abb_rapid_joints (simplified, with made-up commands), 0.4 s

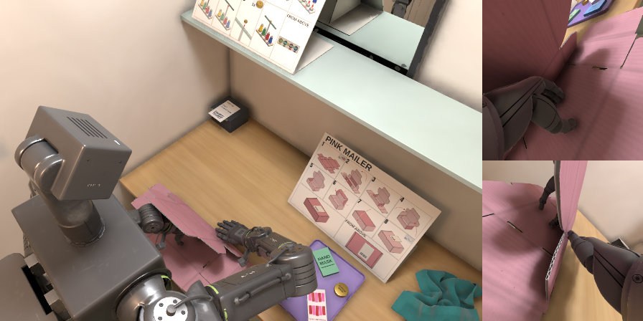R joints 72 11 -132 73 -11 14 79, 421 36 860, -1 10 -99, -5 99 10, 21, tips 40 90 60, 22 118 85, 4 129 86, -15 122 82, -33 101 74. L joints -28 17 -14 118 8 -50 0, 315 149 865, 0 0 -100, -94 35 0, 43, tips 13 -15 104, 18 -72 105, 4 -69 105, -10 -71 102, -23 -73 92. Torso joints 901. Base. Camera 31 -453 2052, 42 49 -77, 76 -65 0
T_ROB_R: MoveAbsJ [71.7,11.1,-132.5,72.6,-11.4,14.4,78.5], v10, fine, tool0;
T_ROB_R: g_MoveTo 20.5;
T_ROB_R: Set_thumb [39.9,90.3,60.3];
T_ROB_R: Set_index [21.9,118.0,84.6];
T_ROB_R: Set_middle [3.6,128.8,85.8];
T_ROB_R: Set_ring [-15.1,121.7,82.1];
T_ROB_R: Set_little [-33.0,101.3,74.1];
T_ROB_L: MoveAbsJ [-28.1,17.0,-14.2,118.3,8.3,-49.9,-0.4], v10, fine, tool0;
T_ROB_L: g_MoveTo 43.0;
T_ROB_L: Set_thumb [13.2,-15.0,104.2];
T_ROB_L: Set_index [17.8,-72.5,105.2];
T_ROB_L: Set_middle [3.8,-68.6,104.6];
T_ROB_L: Set_ring [-10.4,-71.0,102.2];
T_ROB_L: Set_little [-22.9,-72.9,91.9];
Set_torso [900.7];
Set_base [0.0,0.0,0.0];

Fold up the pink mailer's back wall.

T_ROB_R: MoveAbsJ [62.0,12.4,-119.0,50.8,-9.5,32.4,68.0], v300, fine, tool0;
T_ROB_R: g_MoveTo 29.3;
T_ROB_R: Set_thumb [59.5,80.6,62.6];
T_ROB_R: Set_index [22.5,120.6,81.5];
T_ROB_R: Set_middle [3.7,128.9,85.7];
T_ROB_R: Set_ring [-14.8,120.9,82.8];
T_ROB_R: Set_little [-33.1,103.7,71.0];
T_ROB_L: MoveAbsJ [-27.6,16.8,-14.5,116.7,8.1,-50.2,-0.6], v20, fine, tool0;
T_ROB_L: g_MoveTo 48.4;
T_ROB_L: Set_thumb [12.5,-8.9,104.9];
T_ROB_L: Set_index [17.6,-69.0,105.0];
T_ROB_L: Set_middle [3.7,-70.0,105.5];
T_ROB_L: Set_ring [-10.4,-71.2,102.2];
